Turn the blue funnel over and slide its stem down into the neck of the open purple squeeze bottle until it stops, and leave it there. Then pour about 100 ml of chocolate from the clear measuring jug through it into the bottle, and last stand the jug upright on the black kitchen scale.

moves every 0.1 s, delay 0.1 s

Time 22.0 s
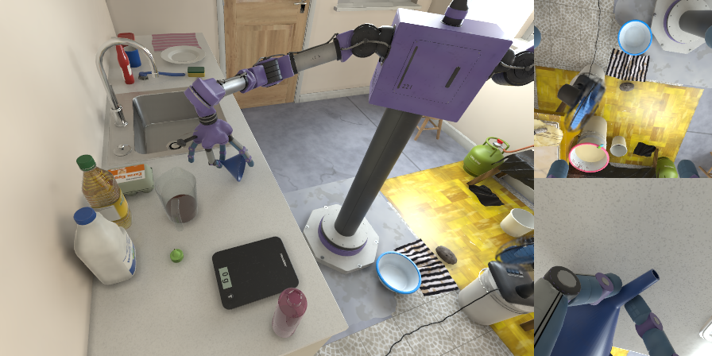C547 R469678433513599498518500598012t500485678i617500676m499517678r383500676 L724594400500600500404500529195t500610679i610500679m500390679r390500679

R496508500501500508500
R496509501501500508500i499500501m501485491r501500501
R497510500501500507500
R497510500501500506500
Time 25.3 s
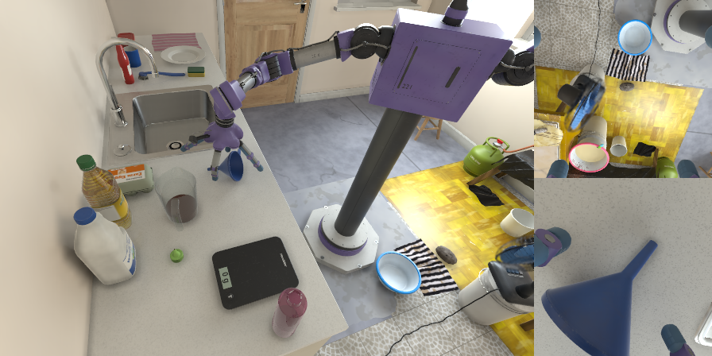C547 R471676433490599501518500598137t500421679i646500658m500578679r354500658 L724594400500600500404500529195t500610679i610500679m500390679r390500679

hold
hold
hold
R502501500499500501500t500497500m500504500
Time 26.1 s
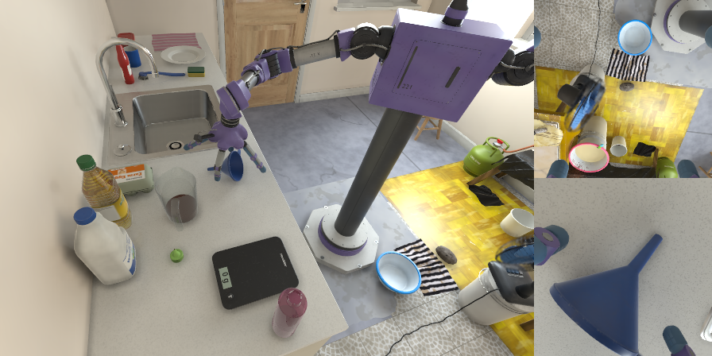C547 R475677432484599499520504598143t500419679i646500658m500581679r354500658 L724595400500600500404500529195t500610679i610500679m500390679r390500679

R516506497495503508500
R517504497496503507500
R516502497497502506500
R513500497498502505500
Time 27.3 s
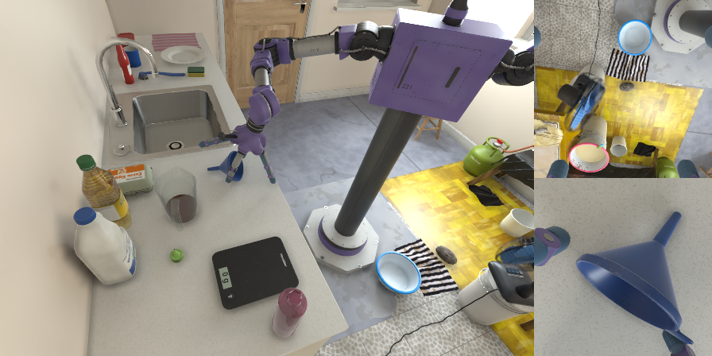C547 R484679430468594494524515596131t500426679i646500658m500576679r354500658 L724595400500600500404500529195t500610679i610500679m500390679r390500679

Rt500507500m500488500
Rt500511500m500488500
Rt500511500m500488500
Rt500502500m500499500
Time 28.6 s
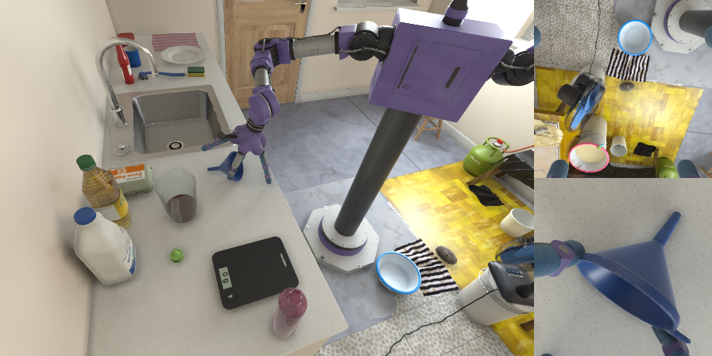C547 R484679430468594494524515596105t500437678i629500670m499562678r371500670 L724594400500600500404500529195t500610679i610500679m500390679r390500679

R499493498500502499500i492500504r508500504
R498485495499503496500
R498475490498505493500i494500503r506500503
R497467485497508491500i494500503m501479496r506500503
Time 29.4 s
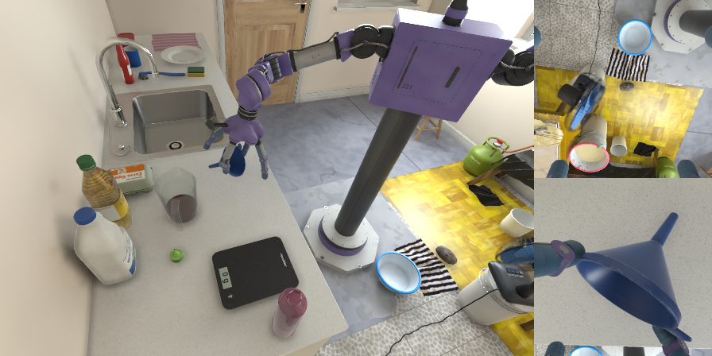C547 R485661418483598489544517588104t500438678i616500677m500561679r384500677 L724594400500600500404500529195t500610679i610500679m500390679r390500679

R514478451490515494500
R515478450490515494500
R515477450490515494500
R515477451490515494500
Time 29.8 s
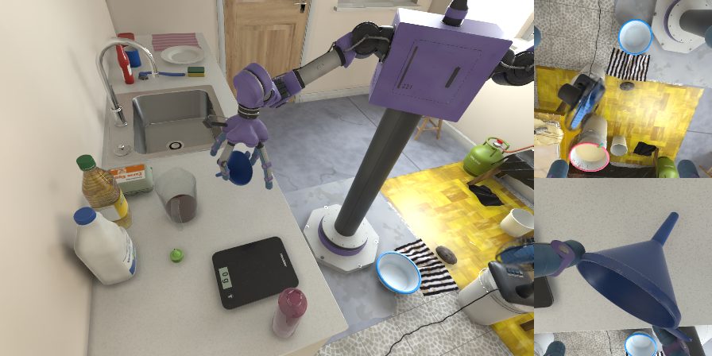C547 R491651397491597478564523573104t500438678i616500677m500561679r384500677 L724594400500600500404500529195t500610679i610500679m500390679r390500679

R516476452490515494500
R516476452490515494500
R516475452489514494500
R517474453489514494500
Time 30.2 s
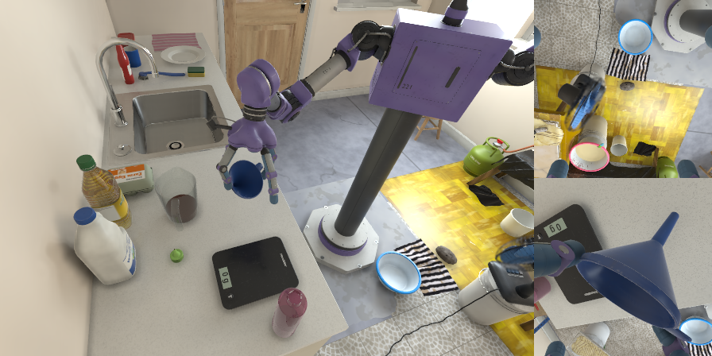C547 R498641376494594466581524554104t500438678i616500677m500561679r384500677 L724595400500600500404500529195t500610679i610500679m500390679r390500679

R517474454489514494500
R518473454489514494500
R518473455489514494500
R518472456489514495500
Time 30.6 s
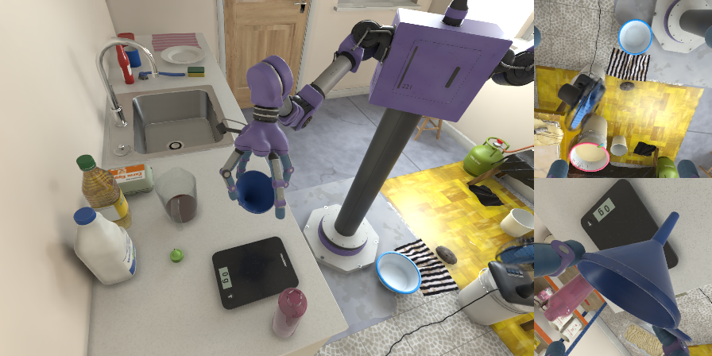C547 R505629356495589454592522533104t500438678i616500677m500561679r384500677 L724595400500600500404500529195t500610679i610500679m500390679r390500679

R518471456490513495500
R519471456490513495500
R519470456489513495500
R519470457489513495500
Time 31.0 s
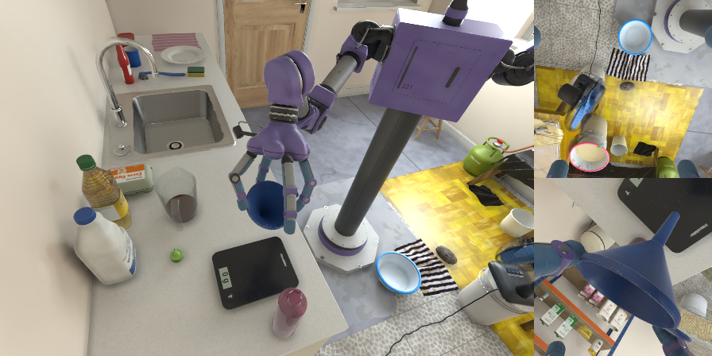C547 R513617337493582444598516512104t500438678i616500677m500561679r384500677 L724595400500600500404500529195t500610679i610500679m500390679r390500679

R518470457489513495500
R519471457489513494500
R518473456489513495500
R517476456490513495500m499480495
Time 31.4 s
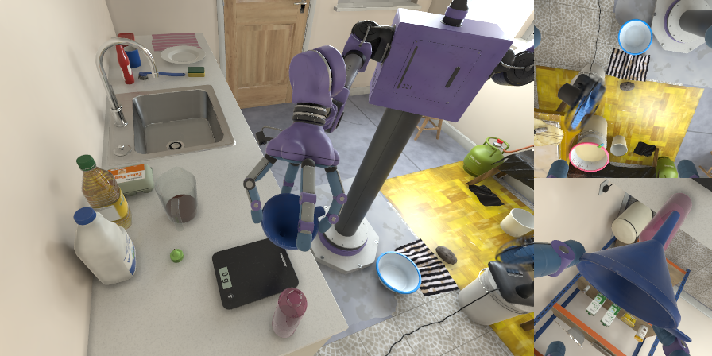C547 R522604318489575434599507491104t500438678i616500677m500561679r384500677 L724595400500600500404500529195t500610679i610500679m500390679r390500679

R513490460492511496500
R506510467494507498500
R499523477
R496522486
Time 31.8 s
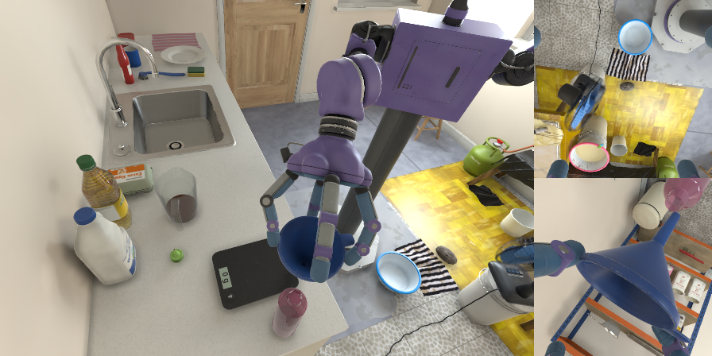C547 R526603303484570430598501478104t500437678i616500677m499561678r384500677 L724595400500600500404500529195t500610679i610500679m500390679r390500679

R497514493
hold
R499502499
hold
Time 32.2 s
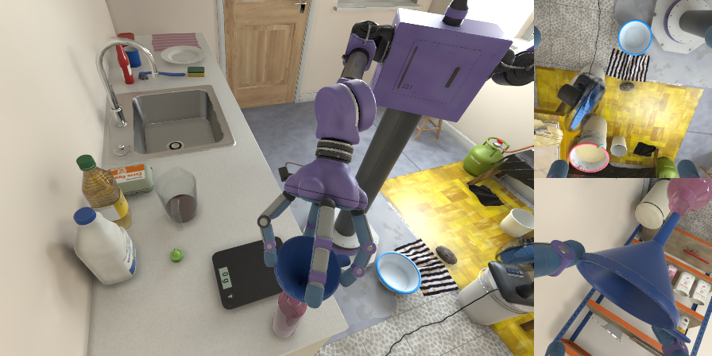C547 R525607300483569429598501478104t500437678i616500677m499561678r384500677 L724595400500600500404500529195t500610679i610500679m500390679r390500679

hold
R500505501497500501500
R501511502496500501500
R501520502497500501500
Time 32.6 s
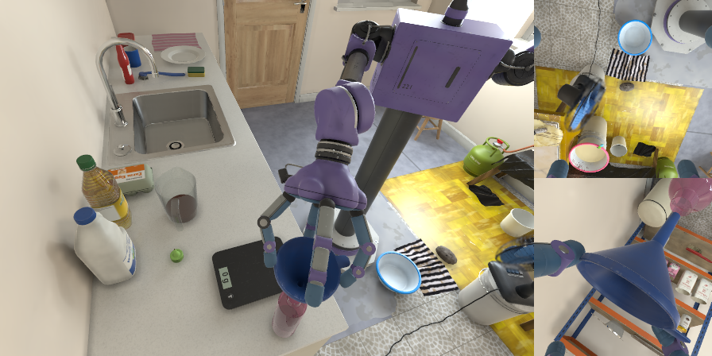C547 R526609300483566427598501478104t500437678i616500677m499561678r384500677 L724594400500600500404500529195t500610679i610500679m500390679r390500679

R500524501
R500528500
R500527500
R500523500
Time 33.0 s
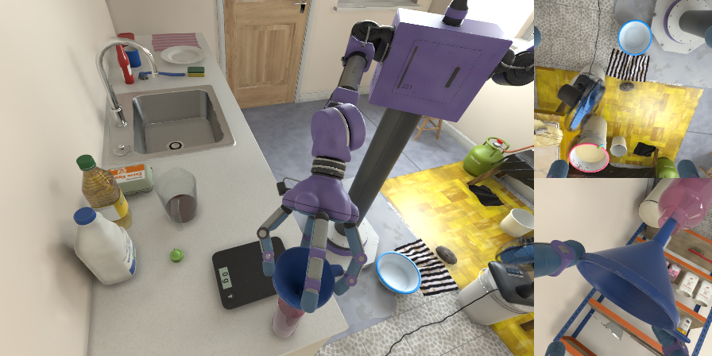C547 R526620300482565426598501478104t500437678i616500677m499561678r384500677 L724594400500600500404500529195t500610679i610500679m500390679r390500679

R500518500
R500510500
hold
hold
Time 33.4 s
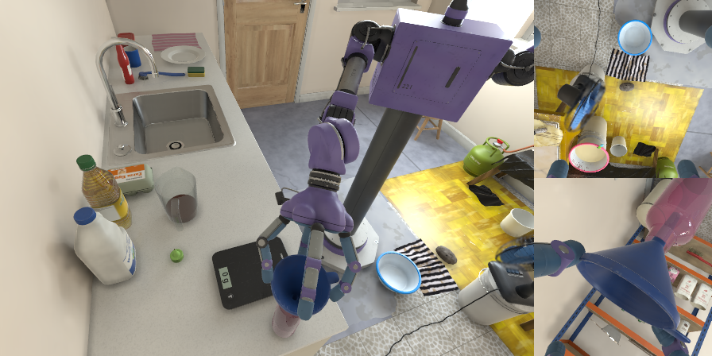C547 R526625300482565426598501478104t500437678i616500677m499561678r384500677 L724594400500600500404500529195t500610679i610500679m500390679r390500679

R500499500m501480496
hold
R500501500
R500503500
R500505500
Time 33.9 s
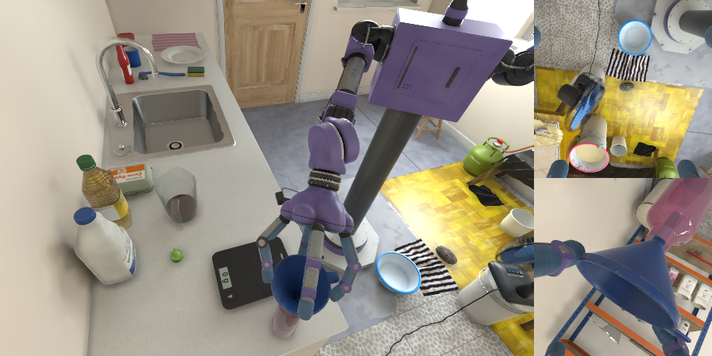C547 R526626300482565426598501478104t500437678i616500677m500561679r384500677 L724594400500600500404500529195t500610679i610500679m500390679r390500679

R500505500
R500505500
R500506500
R500500500
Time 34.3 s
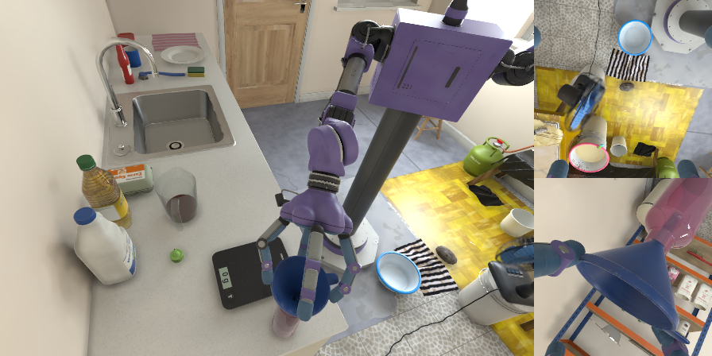C547 R526627300482565426598501478104t500438678i616500677m498561678r384500677 L724594401500600500404500529195t500610679i610500679m500390679r390500679

hold
hold
hold
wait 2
Rt500513498m501480496
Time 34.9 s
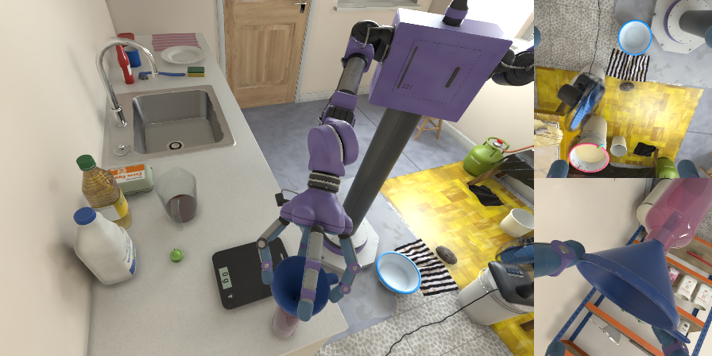C547 R526626300482565426598501478104t500438678i616500677m499561678r384500677 L724594400500600500404500529195t500610679i610500679m500390679r390500679

Rt500503502i499500500m501491500r501500500
Rt500484505i497500501m501511504r503500501
Rt500465503i495500501m501537503r505500501
Rt500458498m501545499
Ri497500501r503500501
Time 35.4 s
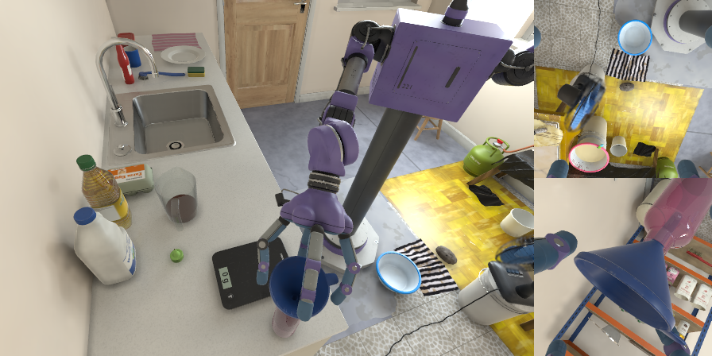C547 R526627300482565426598501478155t500410683i611500678m500585683r389500678 L724595400500600500404500529195t500610679i610500679m500390679r390500679

Rm500516496
Rt500496498
Rt500498499m500503499
R500498501t500508500i493500500m500493500r507500500
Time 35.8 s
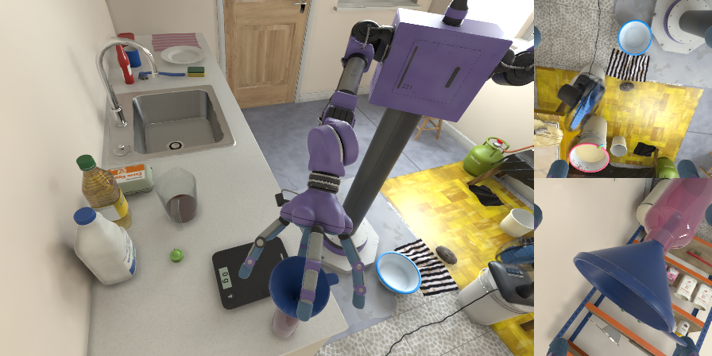C547 R526627300482565426598501478195t500390679i610500679m500609679r390500679 L724594400500600500404500529195t500610679i610500679m500390679r390500679

R501493504t500513500i488500500m500488500r512500500
R502486508t500511500i489500500m500488500r511500500
R503476514t500507499i490500499m500496499r510500499
R503469520t500505500i496500500m500496500r504500500
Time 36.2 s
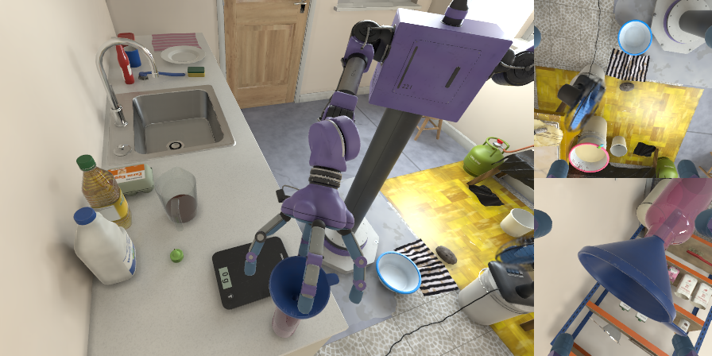C547 R526622303482565426598501478173t500403679i597500679m500596679r403500679 L724595400500600500404500529195t500610679i610500679m500390679r390500679

R499467527501501500500t500502500i501500500m500499500r499500500
R492474531503503501500t500502501i488500501m500486501r512500501
R479491534505506501500t500501500i497500500m500498500r502500500
R467508536507508502500t500507501i488500501m500488501r512500501
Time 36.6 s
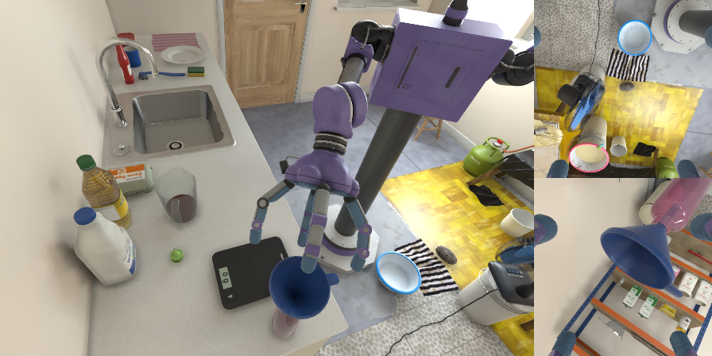C547 R524610314479566428597503475162t500407680i589500680m500588679r411500680 L724595400500600500404500529195t500610679i610500679m500390679r390500679

R461517537509508502500t500500499i504500499m500504499r496500499
R460518537509508502500i505500499
R461518536509509503500t500497499m500507499
R461519536509509503500
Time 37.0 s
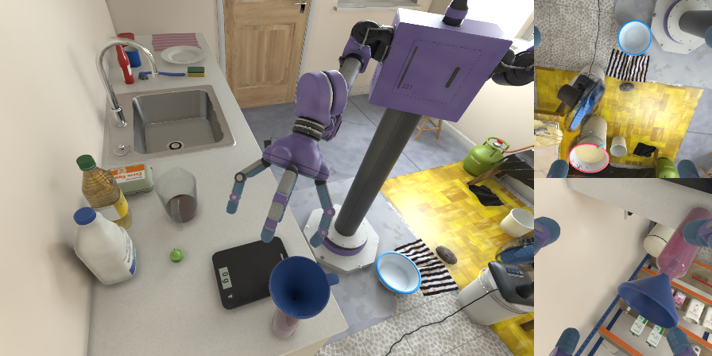C547 R508617330469573439593509464163t500408679i591500679m500590679r410500679 L724595400500600500404499529195t500610679i610500679m500390679r390500679

R461518536508509503500
R461519537508509502500
R462519537509509502500
R463519536509509503500
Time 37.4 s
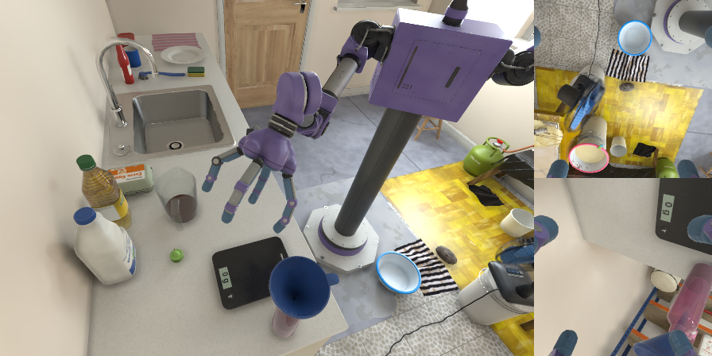C547 R491625346459578452587518454165t500408679i592500679m500592679r408500679 L724594400499600500404499529195t500610679i610500679m500390679r390500679

R463519536508509503500
R463520537508508503500
R463520537508508503500
R464520536508509502500
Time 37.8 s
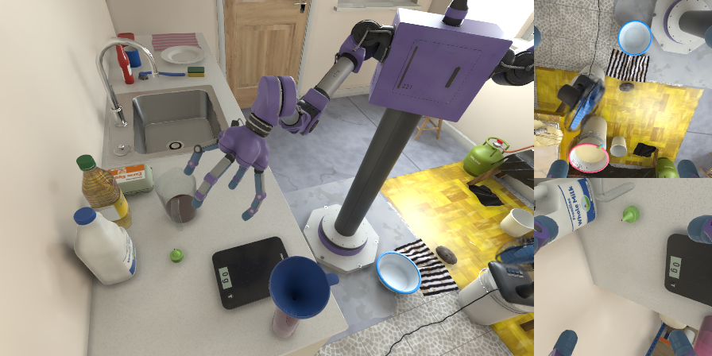C547 R475634363451580467580527446165t500408679i592500679m500592679r408500679 L724594400500600500404499529195t500610679i610500679m500390679r390500679

R464519536508509502500
R464520536508509503500
R468518533507508503500
R473515528506506502500
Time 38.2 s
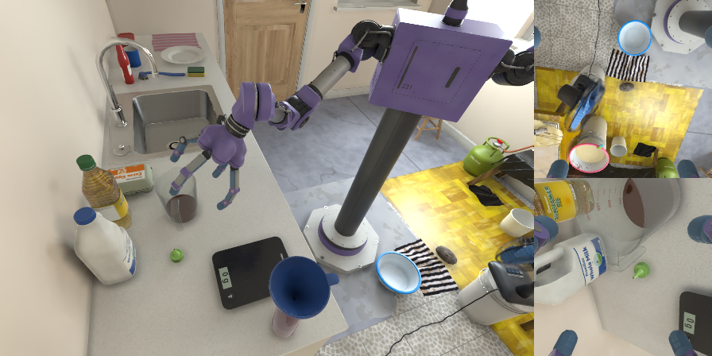C547 R459642378445581483571536440165t500408679i592500679m500592679r408500679 L724594400500600500404499529195t500610679i610500679m500390679r390500679

R480510520505504502500
R487507512503503501500
R494504506
hold
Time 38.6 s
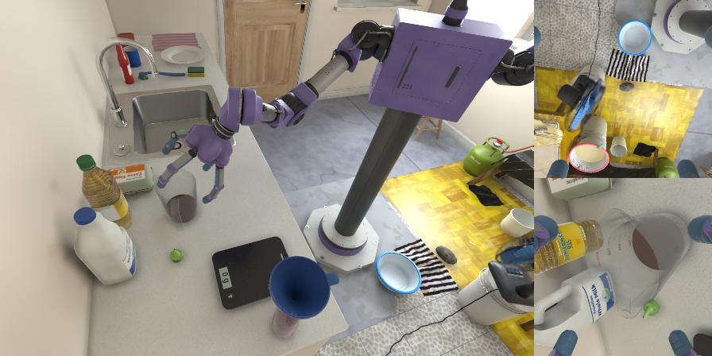C547 R452646386443581491567541438165t500408679i592500679m500592679r408500679 L724595400500600500404500529195t500610679i610500679m500390679r390500679

hold
hold
R498505499
R496511499
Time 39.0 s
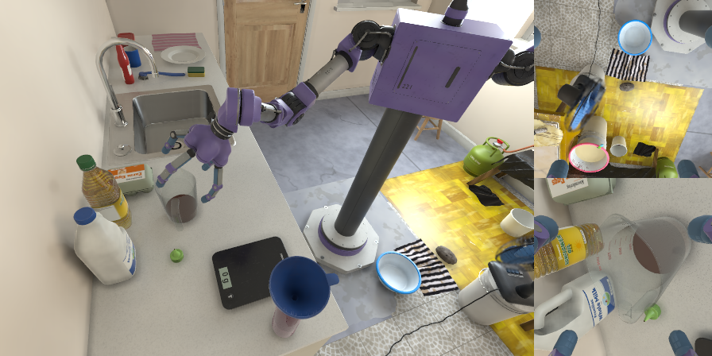C547 R451646386442581491567541438165t500408679i592500679m500592679r408500679 L724595400500600500404500529195t500610679i610500679m500390679r390500679

R492520499501500501500
R490526498
R489530498
R490529499
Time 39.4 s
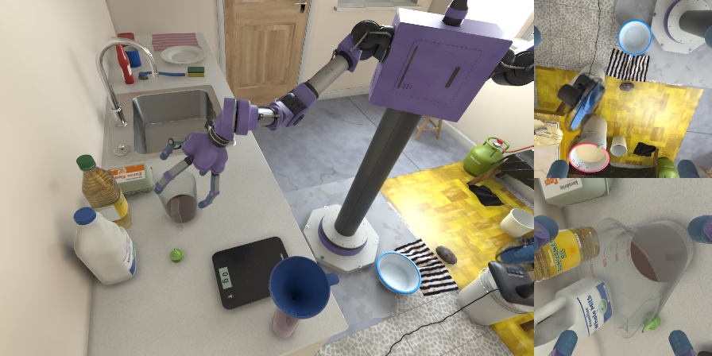C547 R448655386442581492567542439165t500408679i592500679m500592679r408500679 L724595400500600500404500529195t500610679i610500679m500390679r390500679

R492527499
R493524499
R495519499
R496514500
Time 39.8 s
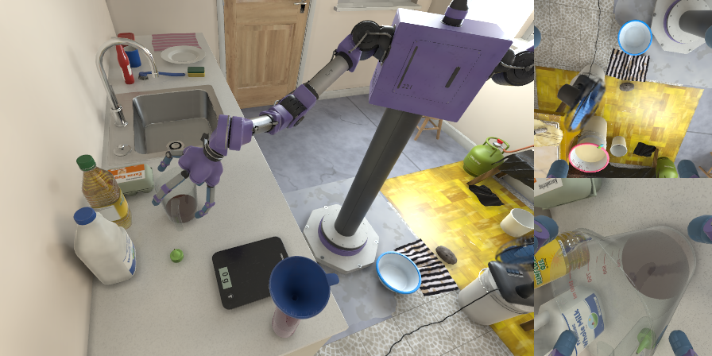C547 R444667385442581492567542439165t500408679i592500679m500592679r408500679 L724595400500600500404500529195t500610679i610500679m500390679r390500679

R498508500
hold
hold
hold
Rt500516500i488500500m500488500r512500500
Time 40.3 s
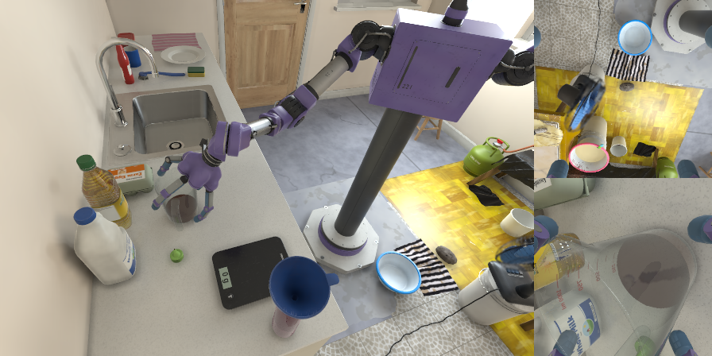C547 R444669385442581492567542439165t500408679i592500679m500592679r408500679 L724594400500600500404500529195t500610679i610500679m500390679r390500679

hold
Ri488500500m500488500r512500500
Rt500491500i488500500m500488500r512500500
Ri488500500m500488500r512500500
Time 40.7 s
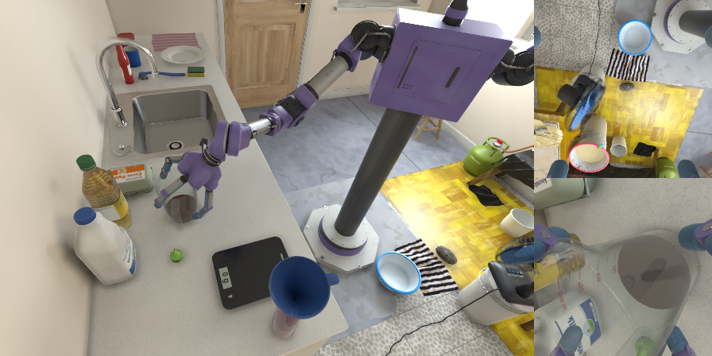C547 R443669385442581492567542439138t500421679i579500679m500579679r421500679 L724594400500600500404500529195t500610679i610500679m500390679r390500679

Ri488500500m500488500r512500500
Ri488500500m500488500r501500500
Ri500500501m500488500r499500500
Rt500514500i491500499m500492499r510500499
